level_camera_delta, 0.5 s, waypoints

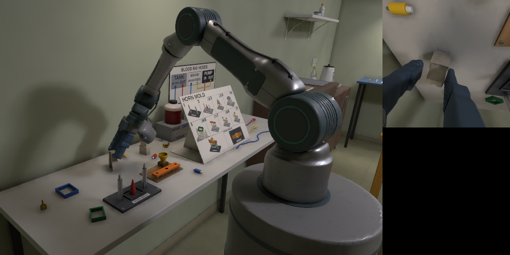R -262 477 1015, -41 87 -29, 57 0 -82, 44. Base. Camera 542, 2 33 94, 100 -5 0

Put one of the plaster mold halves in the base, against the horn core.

R498507500500500500481 B500500500
